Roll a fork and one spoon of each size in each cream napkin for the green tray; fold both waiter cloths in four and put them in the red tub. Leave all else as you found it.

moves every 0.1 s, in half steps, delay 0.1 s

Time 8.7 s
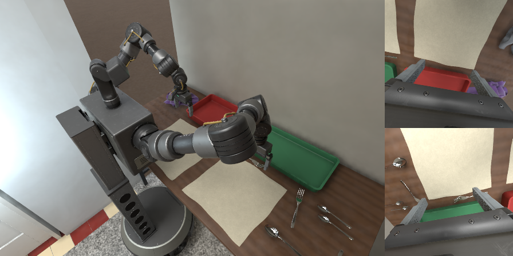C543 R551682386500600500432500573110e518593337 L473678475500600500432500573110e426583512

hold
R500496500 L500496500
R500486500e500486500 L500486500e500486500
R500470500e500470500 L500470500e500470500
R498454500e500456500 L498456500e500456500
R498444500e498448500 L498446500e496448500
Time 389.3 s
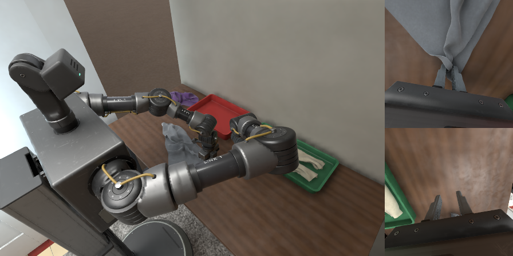C543 R537702387500600500427501432036e545602334 L504729420500600500573500569015e452630433

hold
hold
hold
hold
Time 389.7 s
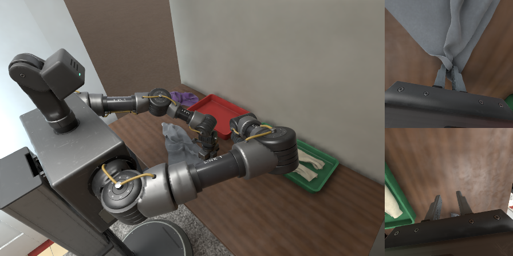C543 R537702387500600500427501432036e545602334 L504729420500600500573500569015e452630433

hold
hold
hold
hold
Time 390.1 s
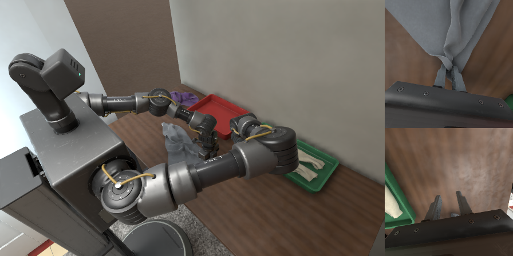C543 R537702387500600500427501432036e545602334 L504729420500600500573500569015e452630433

hold
hold
hold
hold
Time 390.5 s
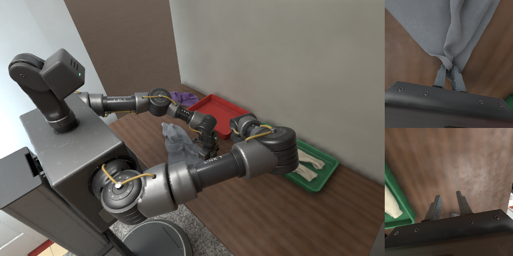C543 R537702387500600500427501432036e545602334 L504729420500600500573500569015e452630433

hold
hold
hold
hold
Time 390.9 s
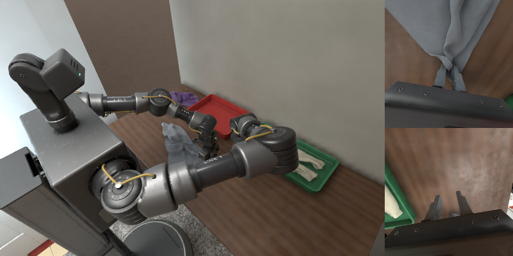C543 R537702387500600500427501432036e545602334 L504729420500600500573500569015e452630433

hold
hold
hold
hold
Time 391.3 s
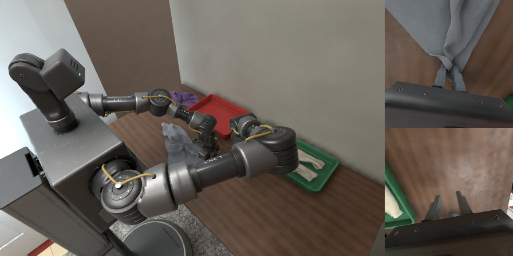C543 R537702387500600500427501432036e545602334 L504729420500600500573500569015e452630433

hold
hold
hold
hold
